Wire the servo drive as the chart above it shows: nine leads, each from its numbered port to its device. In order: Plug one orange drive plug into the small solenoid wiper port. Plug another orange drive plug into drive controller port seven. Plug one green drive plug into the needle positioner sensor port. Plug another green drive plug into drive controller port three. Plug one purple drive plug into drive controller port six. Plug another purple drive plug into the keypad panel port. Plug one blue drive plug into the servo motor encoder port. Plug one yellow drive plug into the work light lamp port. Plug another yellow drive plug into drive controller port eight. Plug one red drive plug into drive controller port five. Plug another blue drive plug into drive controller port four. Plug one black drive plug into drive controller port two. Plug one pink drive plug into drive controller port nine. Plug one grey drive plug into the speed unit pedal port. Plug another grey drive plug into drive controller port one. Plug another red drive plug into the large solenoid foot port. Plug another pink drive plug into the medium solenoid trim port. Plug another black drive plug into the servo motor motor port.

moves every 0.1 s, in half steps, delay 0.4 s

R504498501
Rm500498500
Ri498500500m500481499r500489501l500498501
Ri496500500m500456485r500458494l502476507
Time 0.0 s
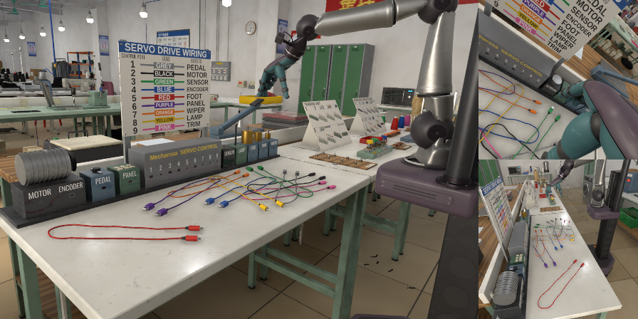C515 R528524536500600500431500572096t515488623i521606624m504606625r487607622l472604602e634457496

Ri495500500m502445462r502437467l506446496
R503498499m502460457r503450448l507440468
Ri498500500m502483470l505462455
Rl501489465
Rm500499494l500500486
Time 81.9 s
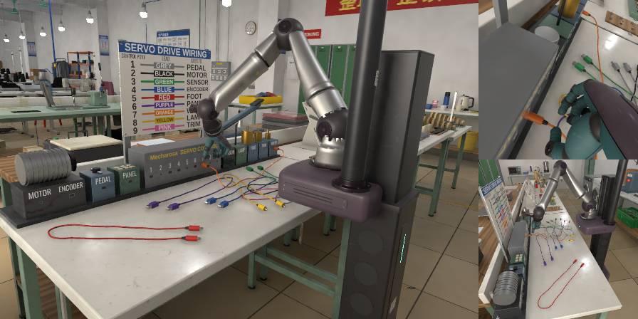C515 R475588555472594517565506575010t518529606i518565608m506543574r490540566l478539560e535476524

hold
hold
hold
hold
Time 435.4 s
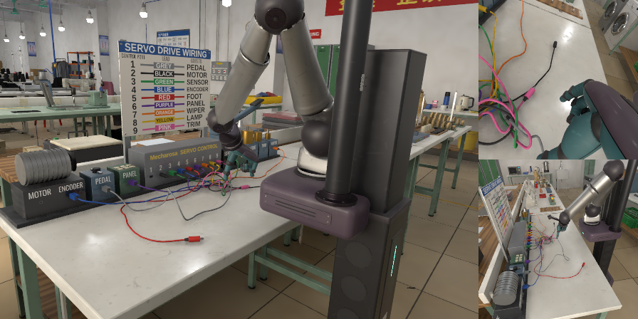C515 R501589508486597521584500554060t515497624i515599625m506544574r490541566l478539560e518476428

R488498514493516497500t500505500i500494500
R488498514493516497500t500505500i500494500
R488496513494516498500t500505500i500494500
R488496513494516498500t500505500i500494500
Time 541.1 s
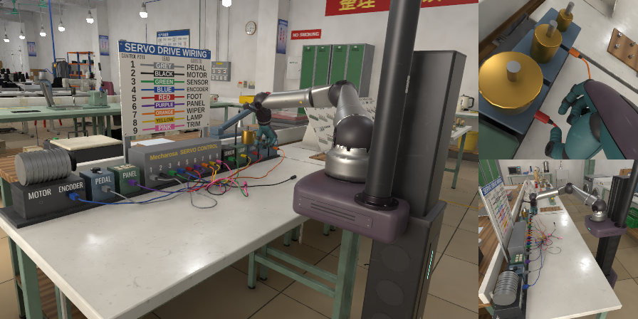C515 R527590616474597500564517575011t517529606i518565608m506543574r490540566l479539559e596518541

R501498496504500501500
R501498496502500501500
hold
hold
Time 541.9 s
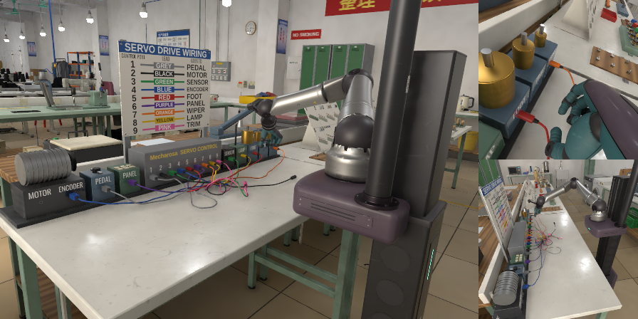C515 R530588613474594522565500576011t517529606i518565608m506543574r490540566l479539560e601512538

R533502412493570495500e468492504
R538498405491576494500e470496505
R539498403491578494500e474502507
R539498403491578496500e474488500
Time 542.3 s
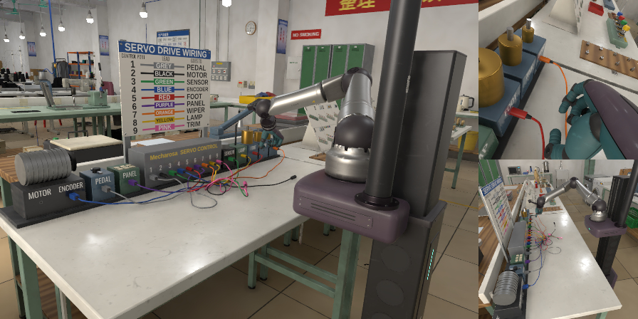C515 R532588608478595524575501566015t517526606i518568608m506543574r490540566l479539560e599511538

R539498403490578498500e465464490
R541498404488578497500e464450481
R540502406489578500500e468448478
R539510408489576500500e483466484
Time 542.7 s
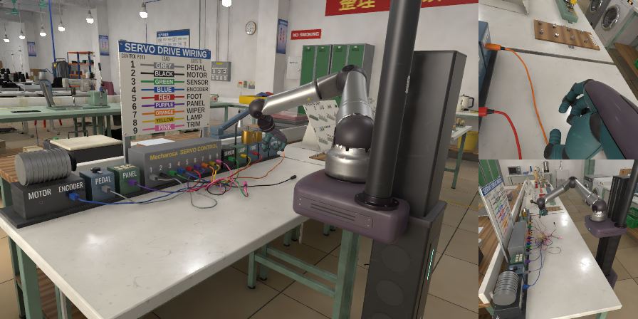C515 R538589594490596527595501531015t517526606i518568608m506543574r490540566l479539560e595510539

R536532415490572503500
R533552423490564503500
R528564436492552503500
R522562451493540501500
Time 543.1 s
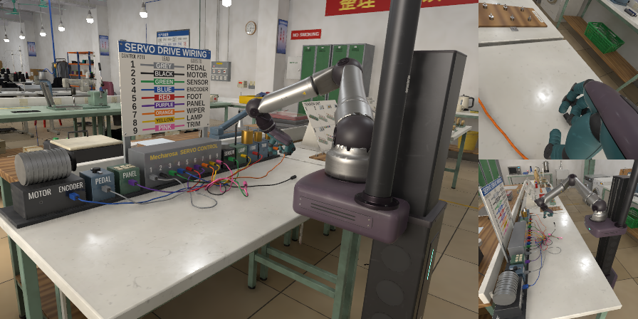C515 R545589578502597524599501488015t517526606i518568608m506543574r490540566l479539560e590503536

R513542467496526500500
R507522481
hold
hold
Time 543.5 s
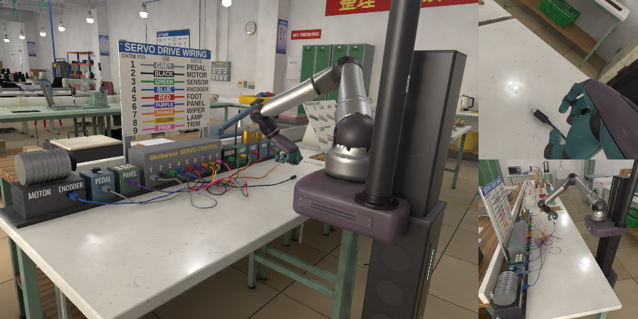C515 R551597564508598517587501450015t517526606i518568608m506543574r490540566l479539560e591505537

R501500498
hold
hold
hold
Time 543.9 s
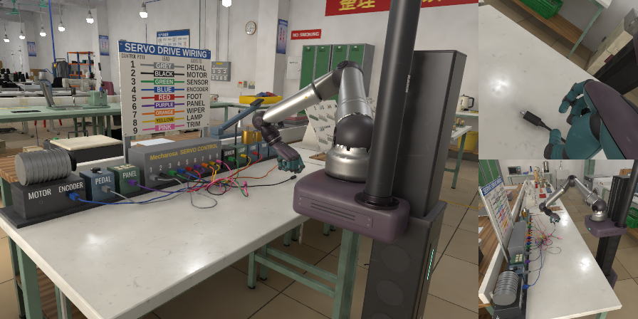C515 R553601561510598514582500443015t517526606i518568608m506543574r490540566l479539560e591506538

R500500500
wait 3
R512510513500504500500
R521524528500508500500
R525534534500508500500
R520538530502508501500
R514534519
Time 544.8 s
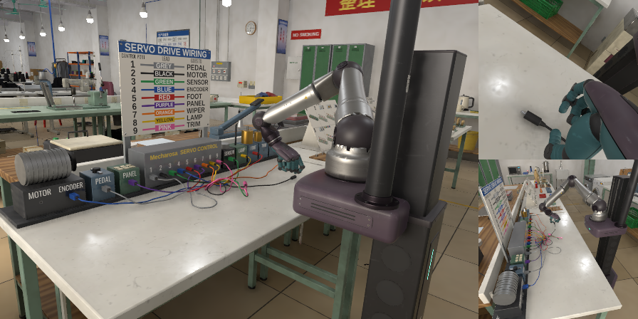C515 R553602562510598514582500443015t517526606i518568608m506543574r490540566l479539560e591507538

R507530509
R503520503500500500500
hold
hold
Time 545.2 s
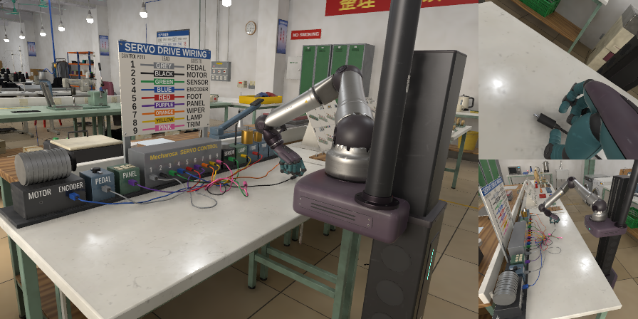C515 R556606566510599514580500440015t517526606i518568608m506543574r490540566l479539560e592510539

Rt500505500i500495500
hold
Ri500495500
Ri500495500
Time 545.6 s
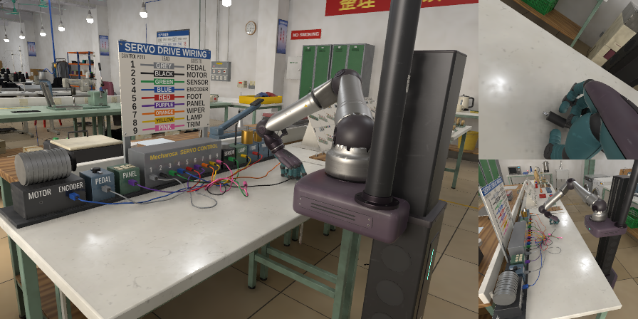C515 R557610568510598514579500439015t517526606i518568607m506543574r490540566l479539560e592513541

hold
Rt500502501i501495501
Rt500503501i501496501
Ri501495500
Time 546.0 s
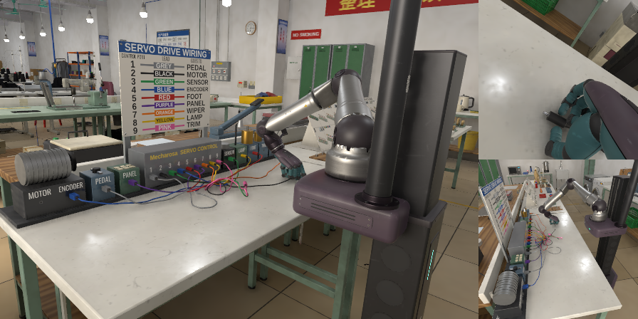C515 R557611568510598514579500439008t517530606i518563607m506543574r490540566l479539560e592513541

Rt500500499i500498499
Rt500504497i500495496m500500498r500500498l500500498
Rt501508496i501492495m500500497r500500497
Rt501510496i502491495m500500497r500500497l501500497
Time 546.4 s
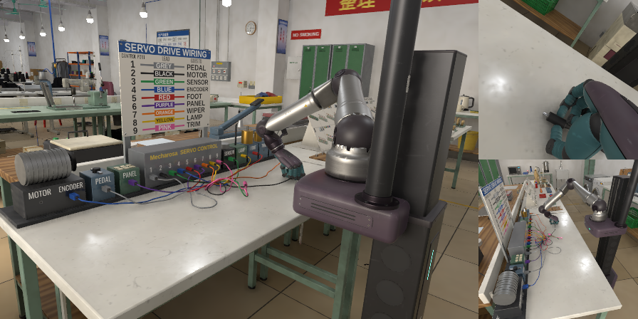C515 R557610568510598514579500439004t518532607i519559608m506543574r490540566l479539560e592513541

Rt501510496i502490495m500500497r500500497
Rt501508497i502491497m500500497r500500497l501501498
Rt501504498i501494498m500500497r500500497l501501498
Rt500504498i500495498m500500497r500500497l500500498
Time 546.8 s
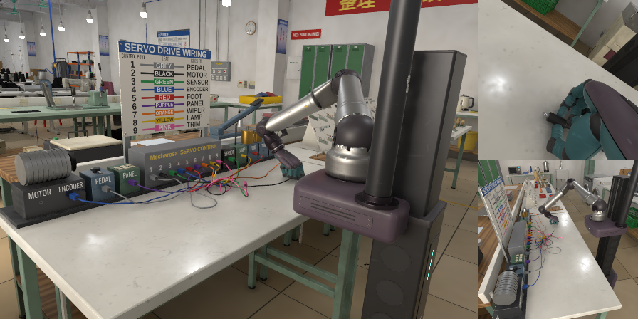C515 R557611568510598514579500439002t518533605i519557607m506543572r490540564l478539558e592513541

Rt500505498i500494497m500500497l500500498
Rt500506497i501493496m500500497r500501497l500500498
Rt501507497i502491496m500500497l500501498
Rt501508496i502490495m500501498l500501498
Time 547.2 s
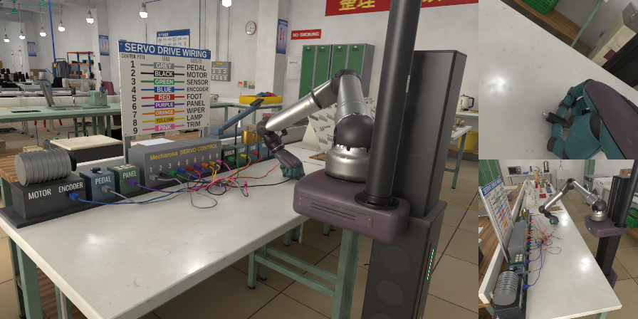C515 R557611568511598514579500439001t518534606i519557608m507543568r490540560l479540555e592513541

Rt501510495r500501499
R510496502m500501499l500501499
R525486508m500501499r499501499
R546482520t501508496i502491495r499501499e532492489
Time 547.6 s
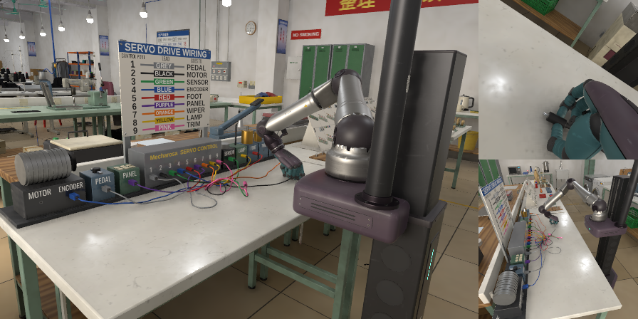C515 R557611568511598514579500439001t518534606i519557608m507543564r490541557l478541552e592513541

R564484534t501504498i501494497
R578492546t500503499i500495498r500501499
R586496554
R592498556i501495497
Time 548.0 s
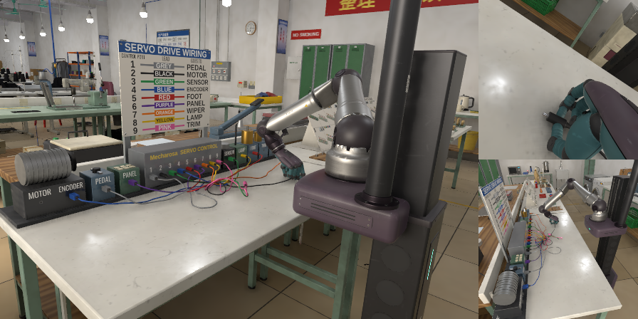C515 R559610569511598514579500439002t518534606i519557608m507545563r490542556l478542551e594512540

R592498556
R588500555
R579504549
R567508542
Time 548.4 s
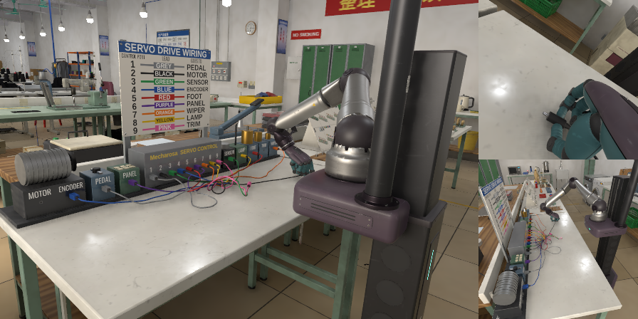C515 R569608575510599514579500439003t518534606i518558608m507545563r490543556l478542551e599511538

R558512534i501494497
R542510525
R526506515
Ri500495497
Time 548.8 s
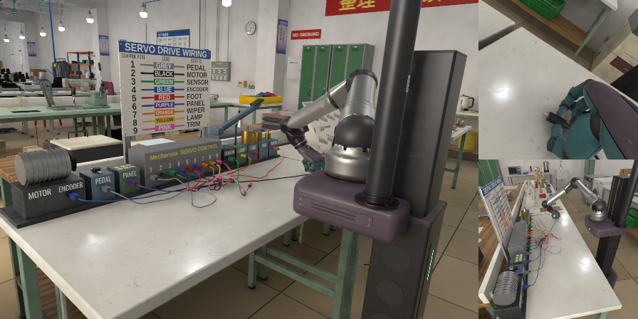C515 R585609586510599513579500439003t518534606i519558608m507545563r490543556l478542551e605513537

hold
hold
Rt501504498i501494497
Rt501505497
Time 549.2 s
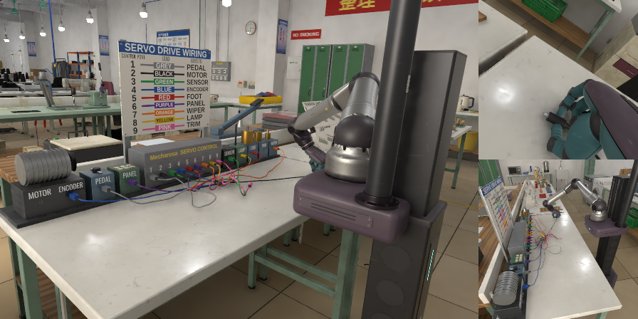C515 R591610590510599514579500439003t518534606i519558608m507545563r490543556l478542551e606515537

Rt501507497i502492496
R510498502t501508496i502491495
R517498507t500507497i501492496e512508498
R523498512t500503499i500495498
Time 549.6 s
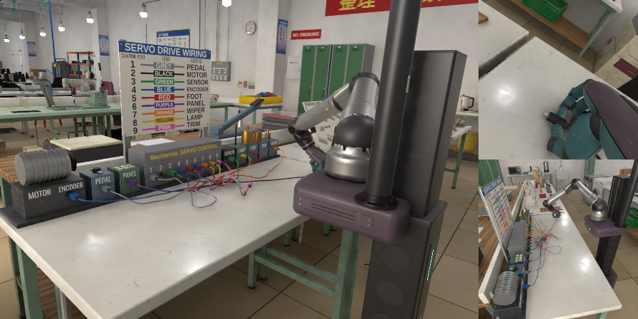C515 R592610590511598514579500439003t518534606i518557608m507545563r490543556l478542551e606515537

R523500512i501496498
R520500510t500501499i501499499
Rt500499500i500501500
Rt500496501i500503500
